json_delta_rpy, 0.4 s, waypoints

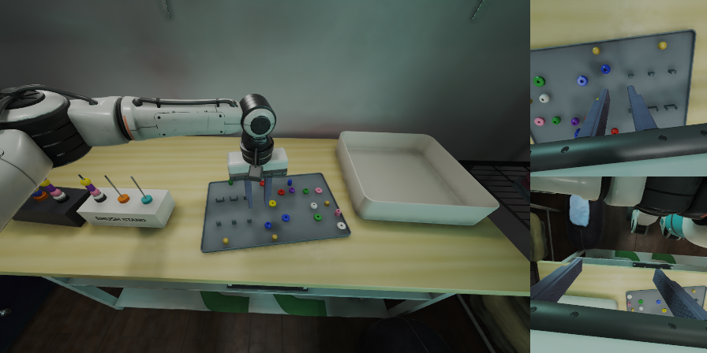R 201 -280 355, 0 0 -100, 0 100 0, 128. L 482 63 83, 3 1 -100, -26 97 0, 33. Base. Camera 152 9 505, 71 8 -70, 11 -99 0

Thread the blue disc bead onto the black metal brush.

{"right": {"position": {"x": -0.2, "y": -0.4, "z": -0.2}, "rotation": {"roll": 0.1, "pitch": 0.0, "yaw": 0.0}}, "left": {"position": {"x": 5.9, "y": -81.8, "z": -37.8}, "rotation": {"roll": -0.9, "pitch": 1.6, "yaw": 0.0}}, "base": {"forward": -0.1, "left": 0.0, "turn_left": 0.0}}
